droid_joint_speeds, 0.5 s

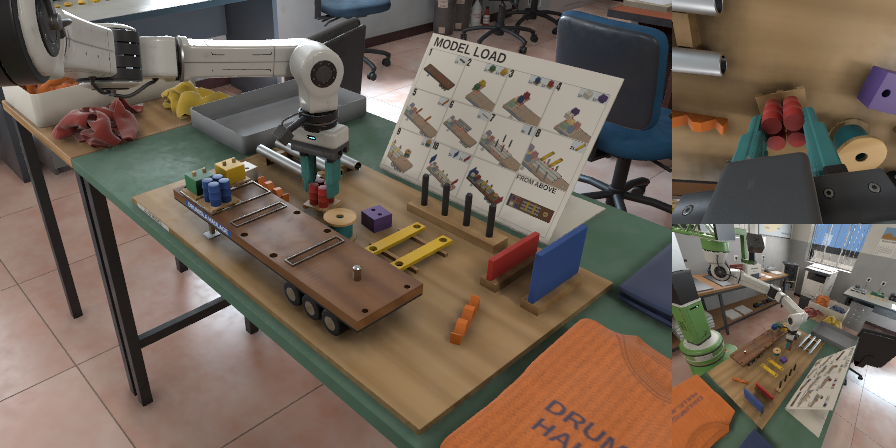R joints -41 70 92 78 -71 -83 -37, 855 -28 62, 0 -1 -100, -2 -100 1, 39. Torso joints 446. Base. Camera -16 -607 606, 73 46 -51, 52 -85 -2

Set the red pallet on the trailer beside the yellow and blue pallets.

[-0.10, 0.07, -0.09, 0.19, -0.04, -0.15, -0.62, 1.00, 0.001, 0.000, 0.000, 0.000]
